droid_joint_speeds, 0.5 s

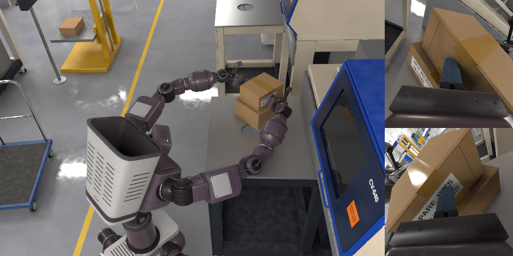R joints 103 37 -24 46 99 -55 -22, 971 -98 172, 50 83 -26, 71 -56 -42, 0. L joints 119 50 -80 52 -31 29 -35, 977 85 176, 60 -75 -26, -69 -66 31, 0. Torso joints 121. Camera -342 -1117 1500, 43 59 -68, 76 -64 -8

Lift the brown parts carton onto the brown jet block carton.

[-0.04, 0.09, 0.03, 0.06, 0.04, -0.05, -0.01, 1.00, -0.02, 0.09, 0.03, 0.04, 0.00, 0.05, -0.03, 1.00, -0.001]
